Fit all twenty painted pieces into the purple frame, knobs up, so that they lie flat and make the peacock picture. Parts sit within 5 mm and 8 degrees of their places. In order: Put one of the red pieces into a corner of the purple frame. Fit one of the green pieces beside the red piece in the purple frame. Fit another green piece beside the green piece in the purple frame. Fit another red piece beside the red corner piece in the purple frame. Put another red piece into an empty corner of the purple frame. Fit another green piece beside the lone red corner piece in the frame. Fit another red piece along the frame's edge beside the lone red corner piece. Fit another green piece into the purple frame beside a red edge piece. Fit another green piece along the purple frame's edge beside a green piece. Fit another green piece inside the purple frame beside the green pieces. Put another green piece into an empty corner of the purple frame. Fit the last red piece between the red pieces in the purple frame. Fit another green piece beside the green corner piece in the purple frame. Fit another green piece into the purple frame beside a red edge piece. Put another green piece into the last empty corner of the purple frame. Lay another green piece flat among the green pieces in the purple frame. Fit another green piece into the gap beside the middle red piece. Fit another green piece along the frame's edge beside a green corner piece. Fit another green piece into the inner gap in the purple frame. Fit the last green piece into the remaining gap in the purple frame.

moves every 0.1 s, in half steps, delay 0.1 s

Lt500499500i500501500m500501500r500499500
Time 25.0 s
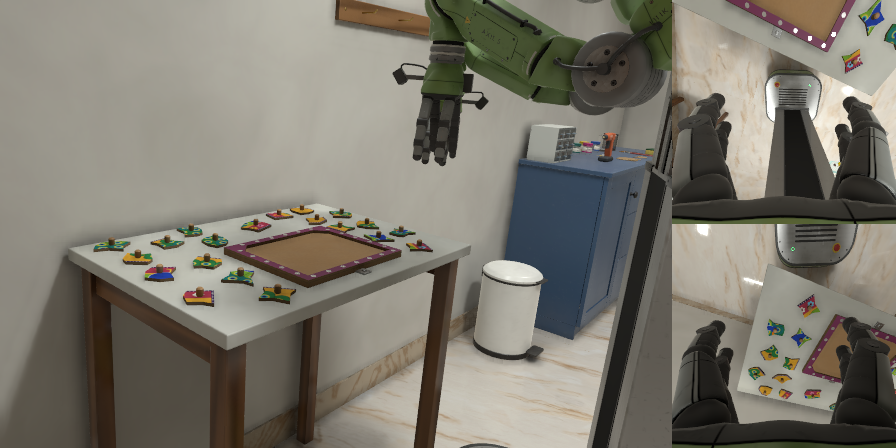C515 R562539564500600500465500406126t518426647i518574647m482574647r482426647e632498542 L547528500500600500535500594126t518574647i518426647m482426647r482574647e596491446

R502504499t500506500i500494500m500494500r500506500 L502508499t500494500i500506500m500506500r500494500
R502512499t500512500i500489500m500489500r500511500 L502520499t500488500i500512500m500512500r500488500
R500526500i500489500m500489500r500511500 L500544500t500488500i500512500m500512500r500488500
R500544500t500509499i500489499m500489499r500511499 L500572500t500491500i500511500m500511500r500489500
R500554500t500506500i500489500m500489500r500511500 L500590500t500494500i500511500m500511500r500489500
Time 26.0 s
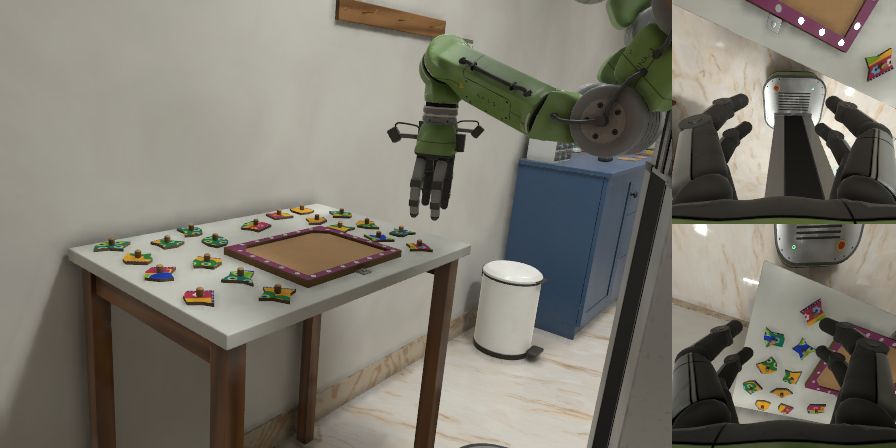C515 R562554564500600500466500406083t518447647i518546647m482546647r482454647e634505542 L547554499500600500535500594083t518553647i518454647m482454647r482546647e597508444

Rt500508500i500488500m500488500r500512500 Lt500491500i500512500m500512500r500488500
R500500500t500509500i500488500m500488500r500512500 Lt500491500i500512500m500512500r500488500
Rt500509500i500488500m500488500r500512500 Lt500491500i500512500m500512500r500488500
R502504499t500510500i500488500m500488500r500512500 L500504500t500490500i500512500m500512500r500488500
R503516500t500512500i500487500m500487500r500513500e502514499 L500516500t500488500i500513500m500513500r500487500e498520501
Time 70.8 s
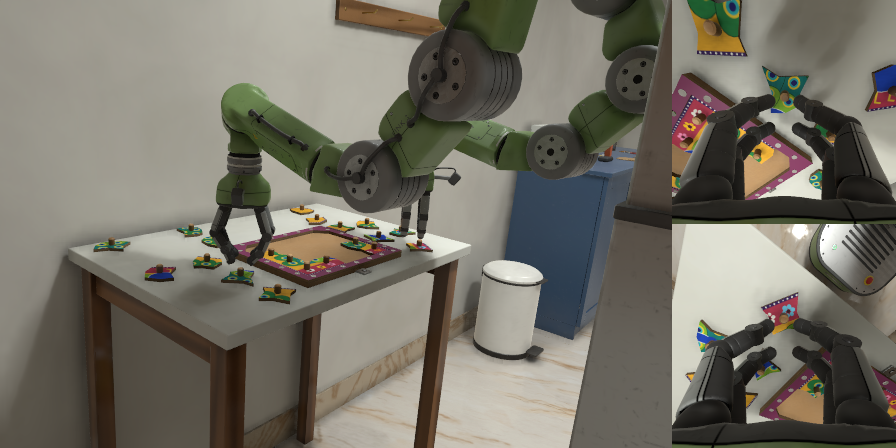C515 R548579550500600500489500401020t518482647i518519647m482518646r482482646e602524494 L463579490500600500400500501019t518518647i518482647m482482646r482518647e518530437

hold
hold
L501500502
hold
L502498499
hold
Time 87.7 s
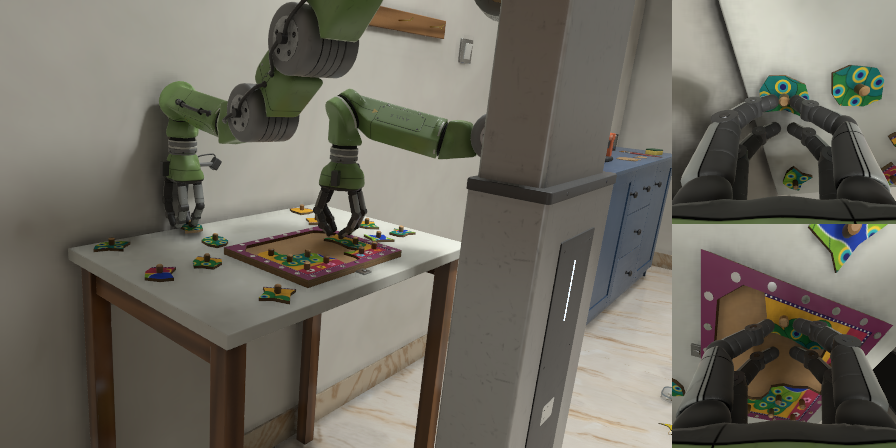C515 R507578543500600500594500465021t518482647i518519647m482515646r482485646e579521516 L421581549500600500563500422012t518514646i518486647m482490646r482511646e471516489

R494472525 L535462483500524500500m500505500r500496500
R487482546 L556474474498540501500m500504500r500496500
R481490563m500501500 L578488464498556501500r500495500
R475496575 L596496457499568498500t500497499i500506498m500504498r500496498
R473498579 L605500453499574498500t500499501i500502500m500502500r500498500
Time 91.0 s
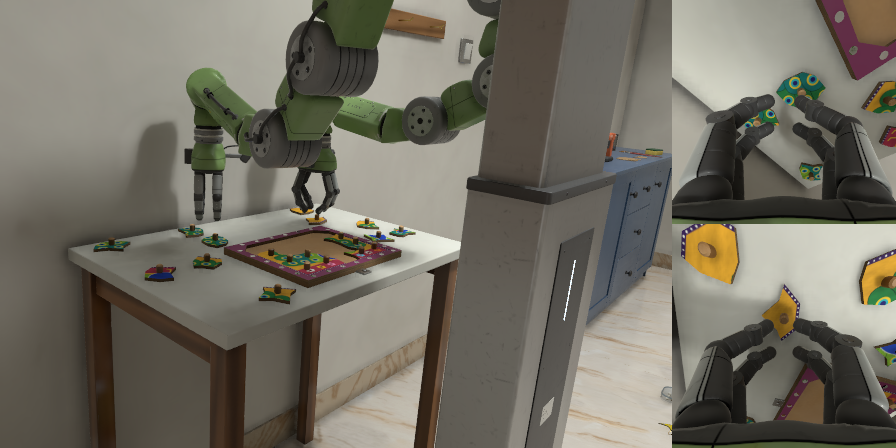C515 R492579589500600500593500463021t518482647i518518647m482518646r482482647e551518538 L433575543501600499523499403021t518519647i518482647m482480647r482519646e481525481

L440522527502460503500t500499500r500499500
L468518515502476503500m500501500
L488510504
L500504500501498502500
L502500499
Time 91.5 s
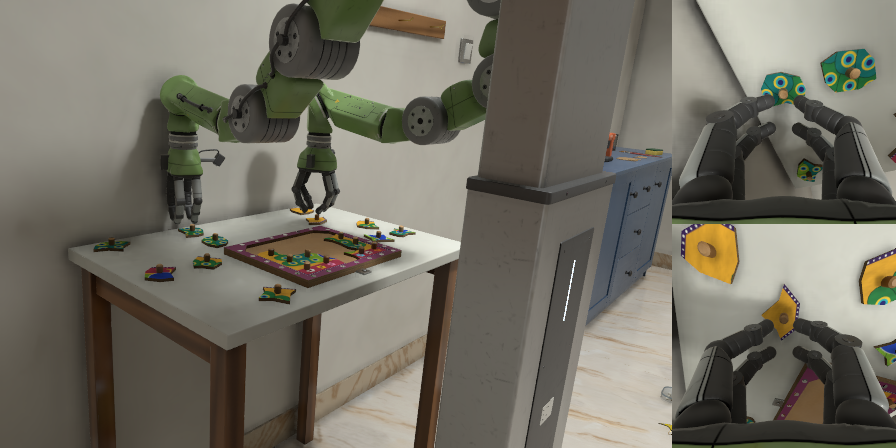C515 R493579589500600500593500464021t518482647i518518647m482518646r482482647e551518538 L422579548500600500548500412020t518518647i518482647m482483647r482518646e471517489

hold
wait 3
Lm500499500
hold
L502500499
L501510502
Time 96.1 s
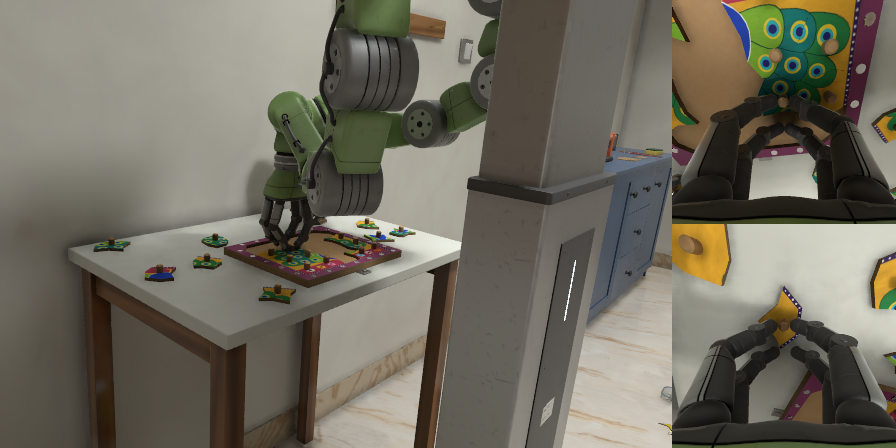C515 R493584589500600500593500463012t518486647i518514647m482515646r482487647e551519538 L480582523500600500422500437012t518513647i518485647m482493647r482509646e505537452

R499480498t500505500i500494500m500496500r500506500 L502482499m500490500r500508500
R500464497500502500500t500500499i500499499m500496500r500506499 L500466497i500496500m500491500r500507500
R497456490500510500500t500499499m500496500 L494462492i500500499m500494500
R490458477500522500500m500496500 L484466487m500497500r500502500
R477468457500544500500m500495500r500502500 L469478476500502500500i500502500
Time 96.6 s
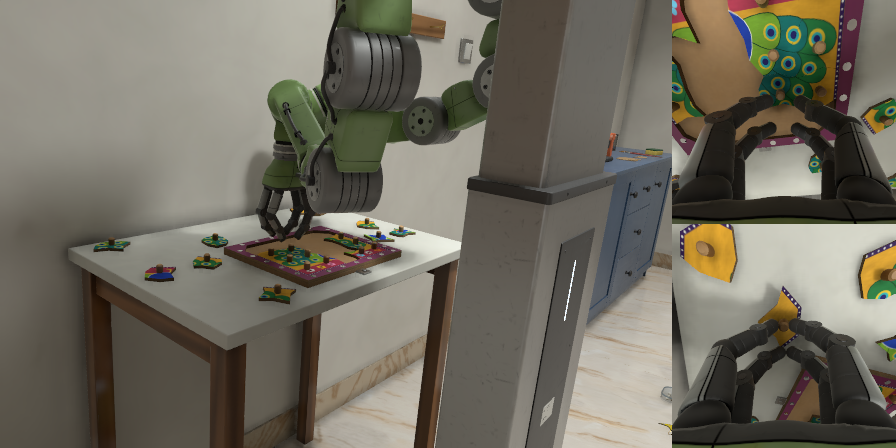C515 R492577587499600500591501459010t518487647i518513647m482510646r482494646e551518537 L479576522500600500422500437022t518518647i518480647m482483646r482517646e505536453

R466482438499566498500m500495500 L451488467
R458492424499586498500t500503499i500496499m500497499r500503499 L439494459500504500500
R454496416500596500500t500506498i500491497m500493496r500509496 L432498452500506500500
R456498415500600500500t500507497i500489496m500491495r500511494 L428500450
R459500415498602501500t500507497r500511495 L429500452498504501500
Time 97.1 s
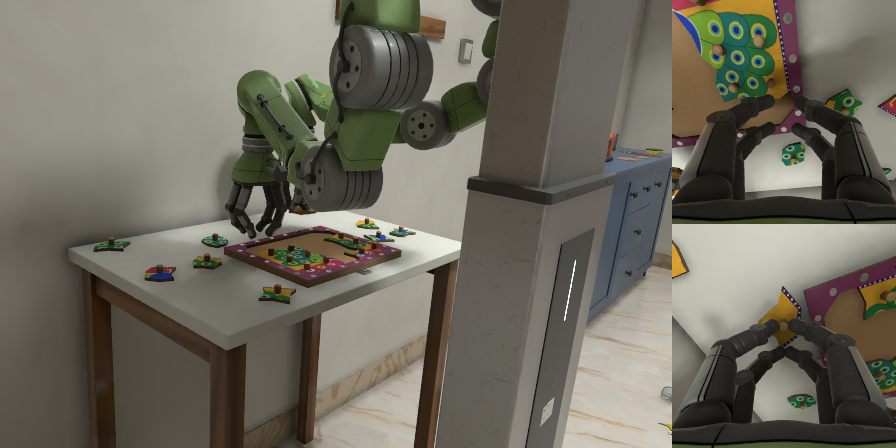C515 R482574569500600501543500409008t518488646i518512646m482507646r482495647e549520532 L464574512501600501420501440020t518518647i518482647m482482646r482517646e504535451

R462500416498602501500 L429500452498504501500
R466500418498602501500m500491496 L429498452500504503500
R467498416498602501500 L429498452500504503500
R470498414498602501500 L429500452498506501500
R473498414498602501500 L429498452
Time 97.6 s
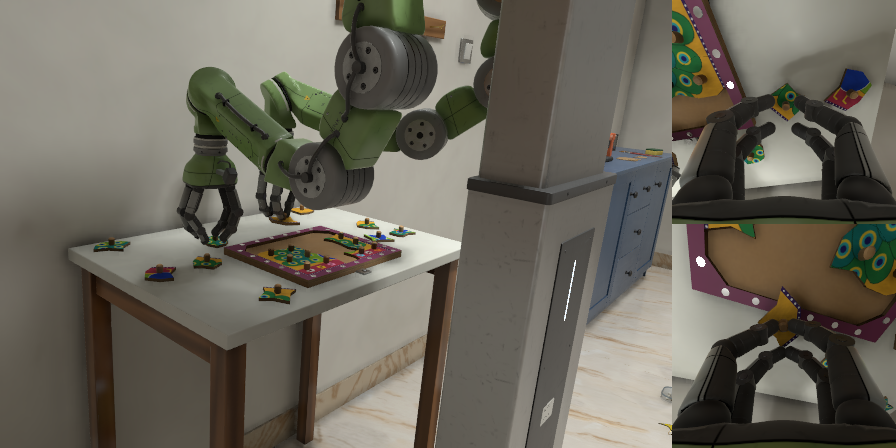C515 R472574547500600500452501412008t518488646i518512646m482507646r482496646e545524527 L444574499501600500418501443020t518518647i518482647m482482646r482517646e501534451

R474500416498600501500 L430498453500504503500
R480508419498592501500 L438508457500504503500
R486516430498578501500 L448518462498504501500
R490524449498556501500 L462522474
R494526469498536501500 L478522485
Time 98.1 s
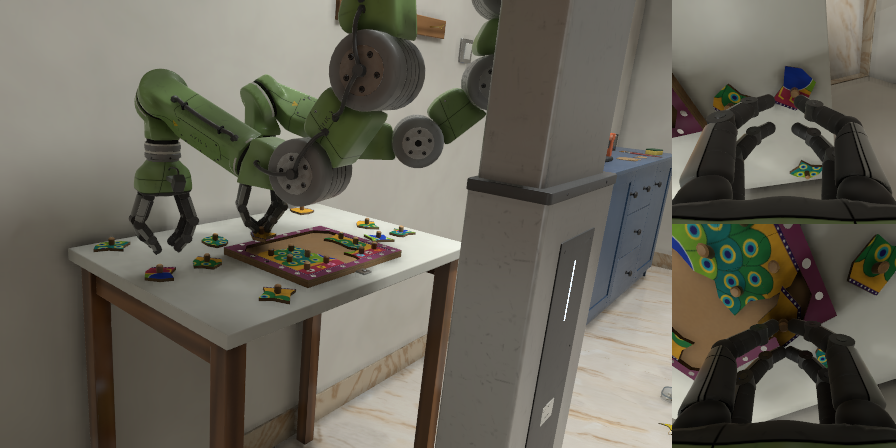C515 R466576526500600501403500474008t518488646i518512646m482507646r482496646e542527521 L427576488501600500416501446020t518518647i518482647m482482646r482517646e493533452

R499518486 L492514493
hold
R504500502500500500500
hold
hold
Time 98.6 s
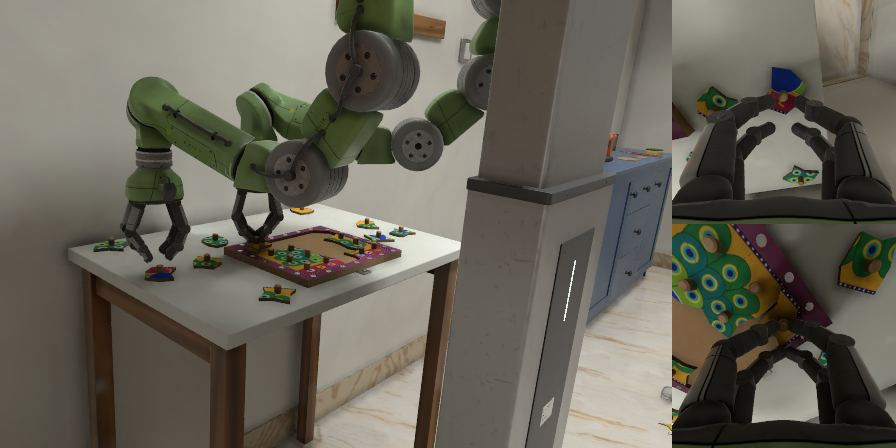C515 R465579523500600500401500485008t518488646i518512646m482507646r482496646e541528519 L425579487500600500416500446020t518518647i518482647m482482646r482517646e492533452

hold
hold
R501498502 L504498502
hold
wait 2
R503502500500506500500 L501508502
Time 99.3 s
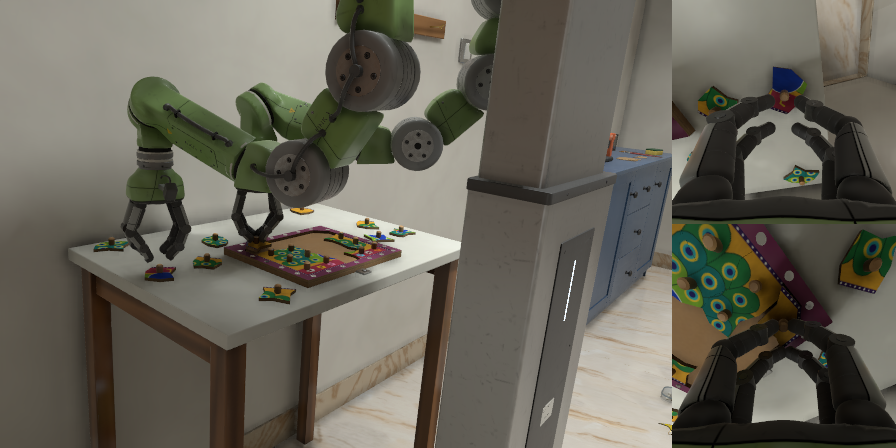C515 R465579524500600500401500485008t518488646i518512646m482507646r482496646e541528520 L425579487500600500416500446020t518518647i518482647m482482646r482517646e492533452

R503506500500510500500 L501516502
R503508500 L501520502
R502510499 L503518500
R500508497 L503510500
R500506497
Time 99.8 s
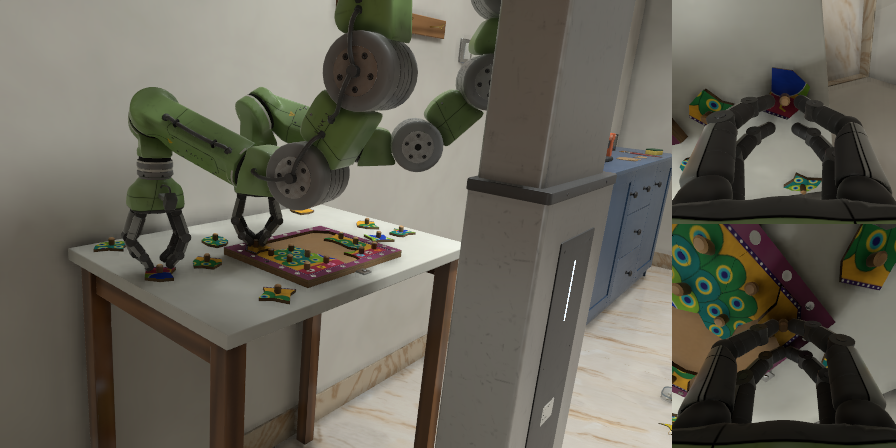C515 R465582524501600500401501489008t518488646i518512646m482507646r482496646e541528520 L425584487500600500416500446020t518518647i518482647m482482646r482517646e493534452

hold
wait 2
Rt500503499i500495498m500495498r500505498 L502500499t500494500i500506500m500505500r500496500
Rt500501500i500499500m500499500r500501500 L502502499
Rt500499500i500501500m500501500r500499500 Lt500494499r500496500
Rt500498500i500502500m500502500r500498500 Lt500494499i500506499m500505500r500496500
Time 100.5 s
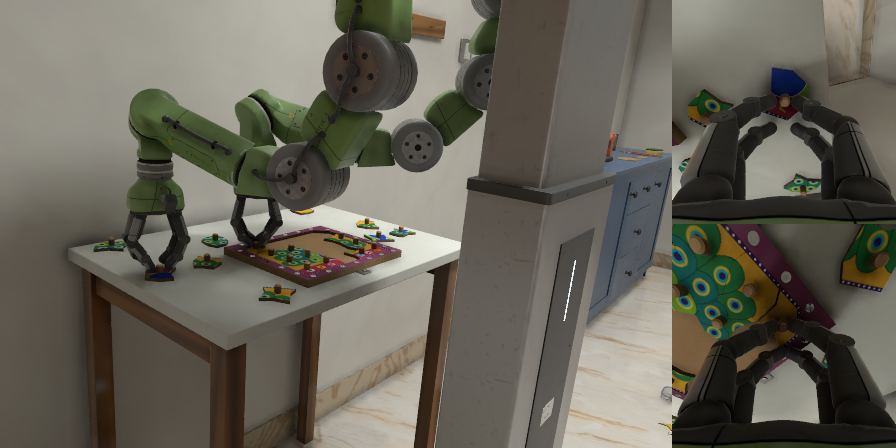C515 R465582523501600500401501489009t518487646i518512646m482508646r482495647e541528519 L425584487500600500416500446013t518514647i518485647m482485647r482515646e493534452

R503498500i500502500m500502500r500498500 Lt500499499i500501499m500505500r500496500
R503494500t500497500i500503500m500503500r500497500 L502496499m500505500r500496500
R503480500t500495500i500505500m500508500r500490500 L502480499m500505500r500496500
R504466502t500497500i500504500r500489500 L506464501500502500500i500501500m500505500r500496500
R511462511m500506500 L518456506500512500500t500501500m500504500r500496500
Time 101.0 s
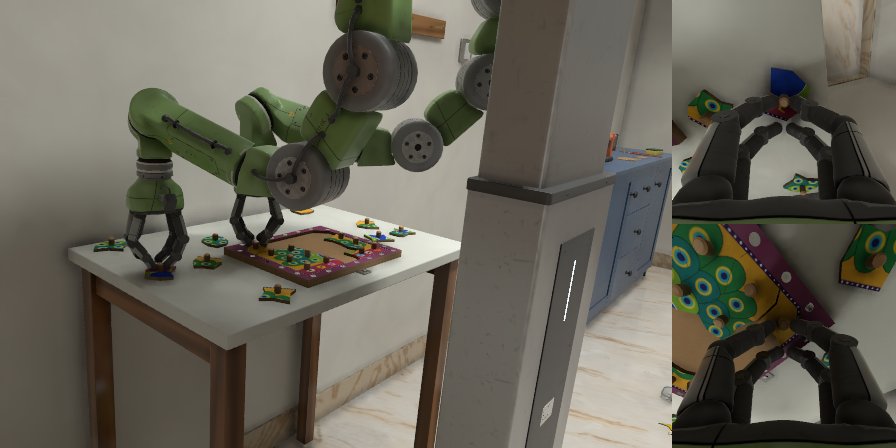C515 R465581523501600500401501489016t518483647i518515646m482512647r482491647e541528519 L425583487500600500416500446010t518513646i518486647m482492647r482510646e493534452

R525468526e516490508 L537458514500526500500m500503500r500495500e503496500
R547478550 L568468528500552500500t500498499i500504498m500504498r500497498
R567488575m500501500 L597480539500574500500t500493498i500509496m500509495r500492496
R583496595500498500500 L626492543500594500500t500492498i500511496m500511495r500491495
R591498606 L641498547500606500500t500493498
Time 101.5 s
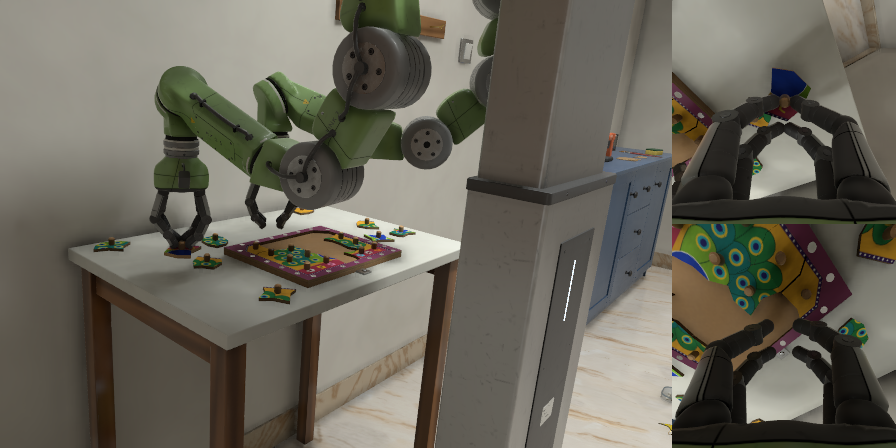C515 R473574534500600500401500489020t518482647i518518647m482518647r482482647e548527522 L438574492500600500402500480009t518513646i518488646m482495646r482507646e499533450

R596500613500498500500 L646500546500612497500
R598502614502498499500 L644500544500614497500
R595502614502498499500 L641500540500612497500
R595500614502498499500 L641500537502614499500
R596502613503496498500 L637502535500614497500
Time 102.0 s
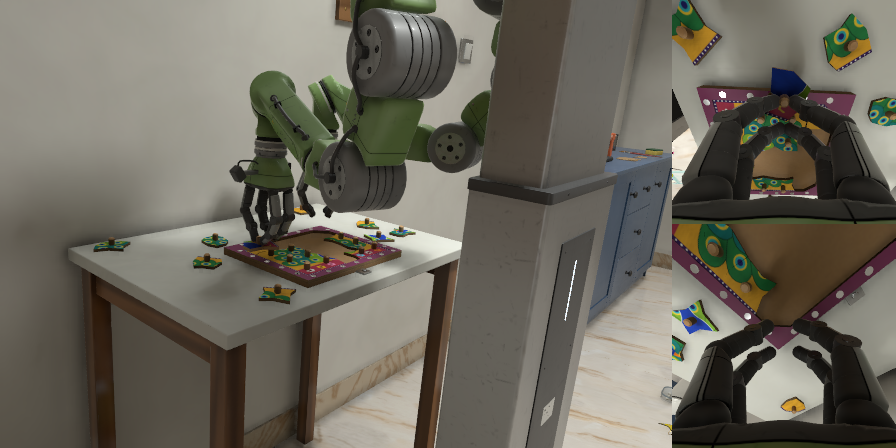C515 R498573563499600499401499487020t518482647i518518647m482518647r482482647e563529525 L476573504499600499431500572008t518512646i518488646m482495646r482507646e511532439

R595502611 L633502533500612497500
R586512600502498499500e506490521 L619508528500600497500e493500501
R574520587 L601516525502586496500
R554524562 L570526518500562497500
R533524538 L543530512500538497500
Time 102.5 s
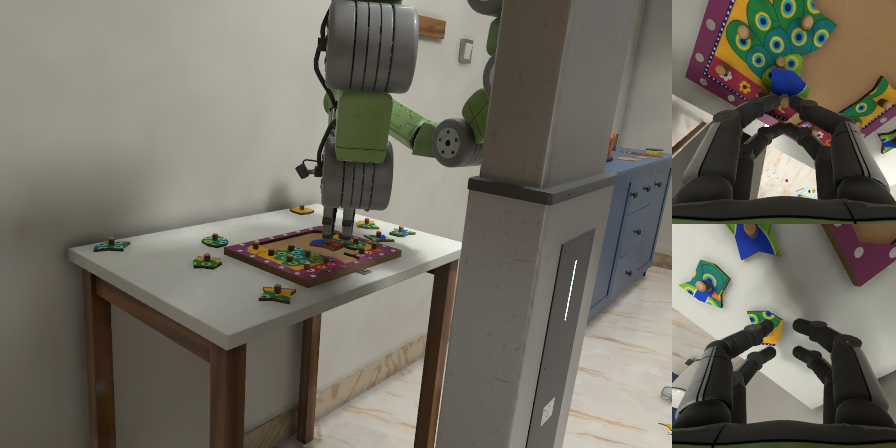C515 R521576590499600499401499485020t518482647i518518647m482518647r482482647e566527529 L508575512499600500519500598008t518512646i518488646m482495646r482507646e508531438

R514514517 L521520504500518497500
hold
R502498499
hold
hold
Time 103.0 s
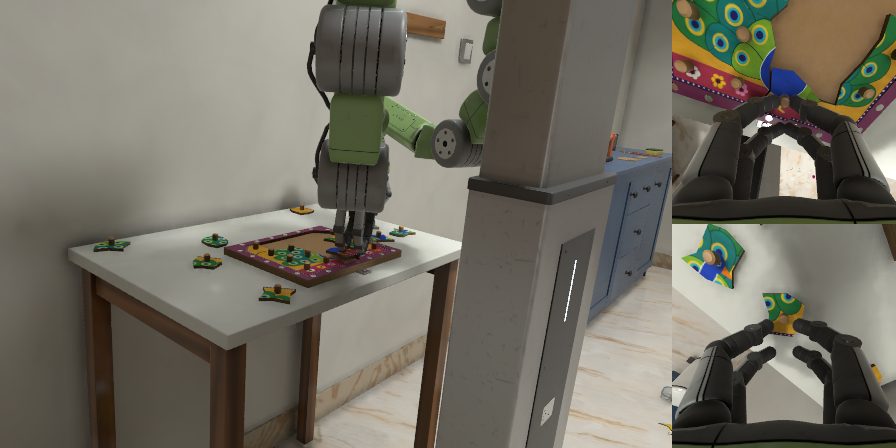C515 R526579596499600500401499485020t518482647i518518647m482518647r482482647e566528531 L514579514500600500536500593008t518512646i518488646m482495646r482507646e508532439

hold
R499498498 L499500498
R499498496
R499498496
hold
hold
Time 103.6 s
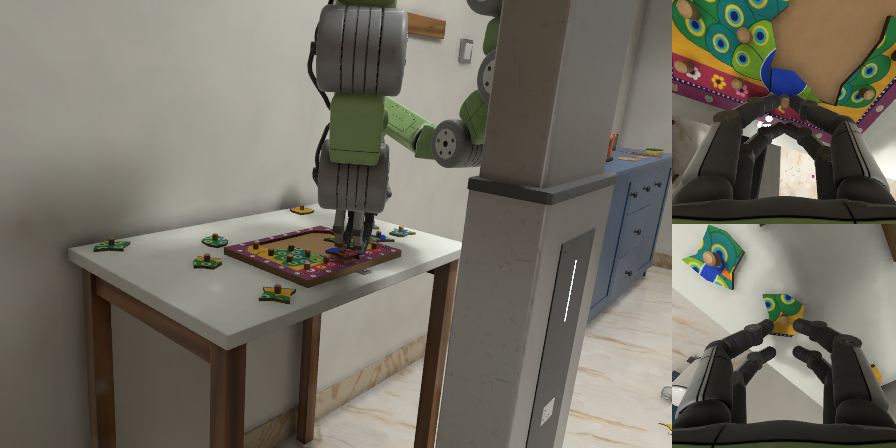C515 R525579596500600500401500485020t518482647i518518647m482518647r482482647e566528531 L514579514500600500536500593008t518512646i518488646m482495646r482507646e508532439

hold
R502508499 L500502500500496500500
R500518497 L502506499500492500500
R500520497 L502510499
R502518499 L502510499
L503508498
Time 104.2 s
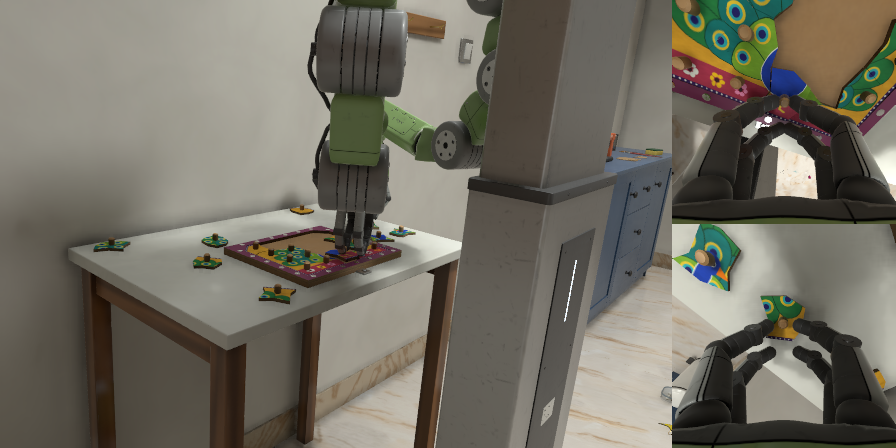C515 R525582595500600500401500485020t518482647i518518647m482518647r482482647e566529531 L514581514500600500533500594008t518512646i518488646m482495646r482507646e508532439

R500502497 L505506496
hold
hold
L500500497
hold
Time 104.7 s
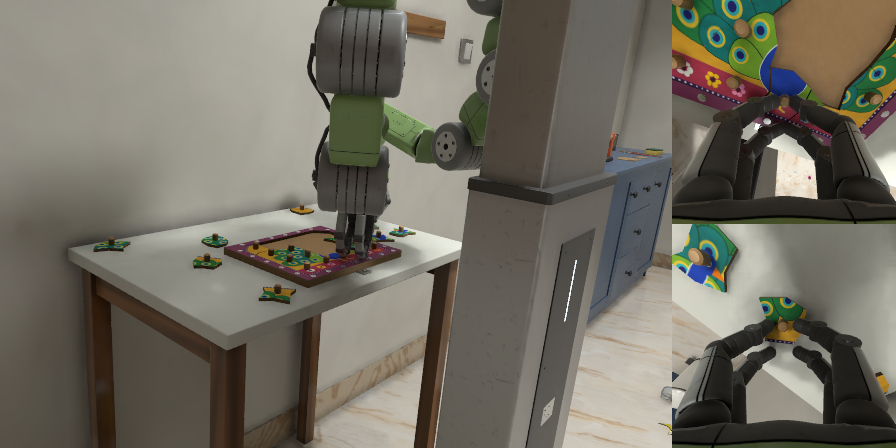C515 R525584595500600500401499485020t518482647i518518647m482518647r482482647e566529530 L514582514500600500533500594008t518512646i518488646m482495646r482507646e508533438

hold
Lt500493497i500508497
R502500499t500505500i500495500m500495500r500506500 Lt500497498i500504498m500505498r500495498
R503500500 Lt500501500i500501500m500501500r500499500
Rt500505500i500495500m500495500 L500498497i500499500m500499500r500501500
Rt500505500i500495500m500495500r500506500 Lt500502500i500498500m500498500r500501500
Rt500505500i500495500m500495500r500506500 Lt500502500i500498500m500497500r500502500
Rt501500500i500499500m500495500r500506500 Lt500503500i500497500m500497500r500503500
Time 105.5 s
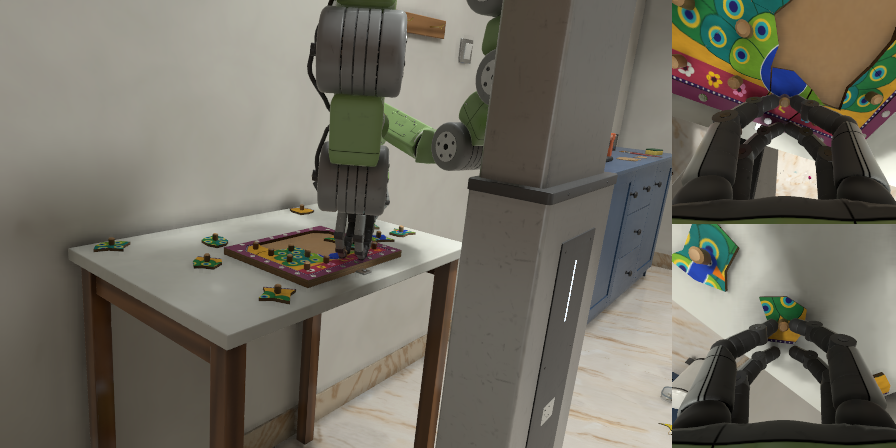C515 R526584596499600500401499485010t518487647i518513647m482513647r482488647e566529531 L514582514500600500533500594011t518514647i518487647m482494647r482509646e508533438

R500490497t500499500m500494500r500506500 L502490499t500505500i500495500m500490500r500508500
R500474497i500500499m500494500 L502472499t500503500i500497500m500490500r500508500
R496460495500498500500t500505498i500494498m500496498r500504498 L494462499i500498500
R490456487500494500500t500509497i500489496m500492496r500509495 L480466498500496500500
R479462473500490500500t500510496i500488495m500491494r500510494 L456474499500492500500m500498500
